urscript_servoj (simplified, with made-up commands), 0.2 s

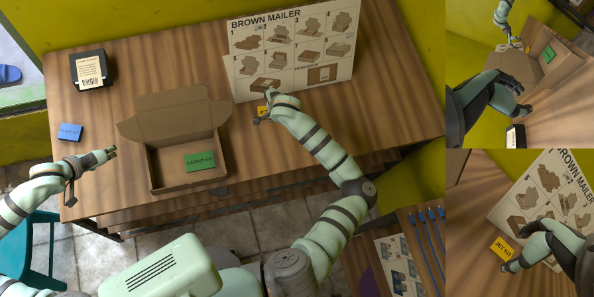R joints 43 62 -33 96 72 -82 65, 566 -337 106, -3 0 -100, 100 -9 -3, 69, tips 13 -2 104, 17 80 106, 3 80 105. L joints 49 74 -41 124 91 -51 -5, 469 171 185, 38 -5 -93, -29 94 -17, 31, tips 12 -17 104, 17 -61 105, 3 -61 105. Torso joints 262. Base. Camera 76 -74 1296, 31 -7 -95, -19 -98 2
right: servoj([0.7538, 1.0793, -0.5684, 1.6839, 1.2502, -1.4385, 1.1337])
right: rq_move(37)
right: set_thumb([0.013, -0.002, 0.104])
right: set_index([0.017, 0.080, 0.106])
right: set_middle([0.003, 0.080, 0.105])
left: servoj([0.8519, 1.2917, -0.7204, 2.1556, 1.5818, -0.8872, -0.0949])
left: rq_move(157)
left: set_thumb([0.012, -0.017, 0.104])
left: set_index([0.017, -0.061, 0.105])
left: set_middle([0.003, -0.061, 0.105])
set_torso([0.262])
set_base([0.000, 0.000, 0.0000])

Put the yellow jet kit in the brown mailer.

right: servoj([0.7492, 1.0679, -0.5666, 1.6500, 1.2244, -1.4017, 1.1039])
right: rq_move(38)
right: set_index([0.017, 0.080, 0.105])
left: servoj([0.8508, 1.2934, -0.7197, 2.1566, 1.5831, -0.8864, -0.0957])
